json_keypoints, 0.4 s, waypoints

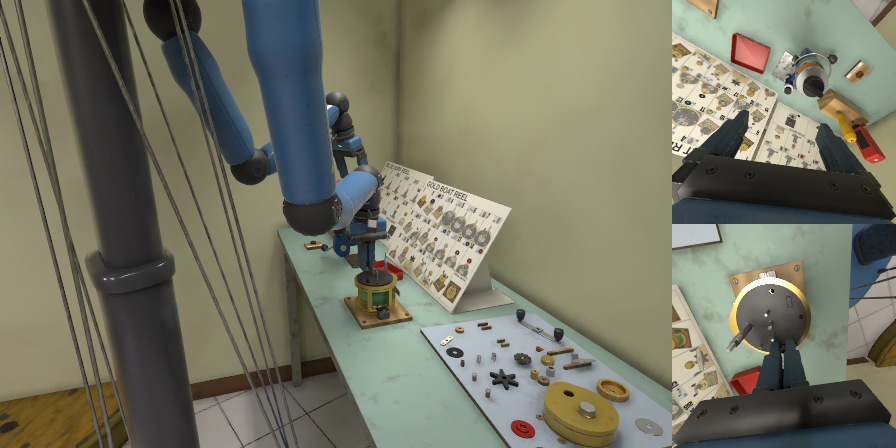R 419 -9 117, 0 0 -100, -92 38 0, 8. L 575 216 303, 29 0 -96, 0 100 0, 94. Base. Camera -227 -725 527, 58 76 -30, 79 -62 -3
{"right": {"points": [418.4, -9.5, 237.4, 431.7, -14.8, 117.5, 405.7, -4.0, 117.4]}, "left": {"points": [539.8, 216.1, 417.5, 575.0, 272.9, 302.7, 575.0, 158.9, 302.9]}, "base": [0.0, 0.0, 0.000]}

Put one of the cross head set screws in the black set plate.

{"right": {"points": [418.9, -9.4, 230.0, 431.5, -14.4, 110.1, 406.8, -4.3, 110.0]}, "left": {"points": [539.9, 216.1, 417.5, 575.1, 272.9, 302.7, 575.1, 158.9, 302.9]}, "base": [0.1, 0.0, 0.000]}
